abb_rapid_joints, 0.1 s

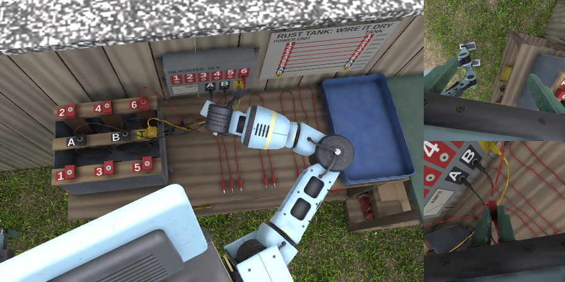R joints 132 67 -102 118 -110 88 -75, 509 -386 1029, 39 -26 -88, -78 -60 -17, 11. L joints 144 71 -95 127 -68 102 -53, 356 317 1101, 0 -1 -100, 93 -36 0, 110. Torso joints 431. Base. Camera 123 -149 2075, 28 -15 -95, -45 -89 1
T_ROB_R: MoveAbsJ [131.5,67.1,-102.1,117.6,-109.9,87.6,-74.8], vmax, fine, tool0;
T_ROB_R: g_MoveTo 11.1;
T_ROB_L: MoveAbsJ [144.2,71.1,-95.0,127.3,-67.5,102.2,-53.0], vmax, fine, tool0;
T_ROB_L: g_MoveTo 110.0;
Set_torso [430.7];
Set_base [0.0,0.0,0.0];

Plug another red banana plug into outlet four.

T_ROB_R: MoveAbsJ [130.6,68.0,-102.4,115.1,-113.4,81.8,-92.8], vmax, fine, tool0;
T_ROB_R: g_MoveTo 0.1;
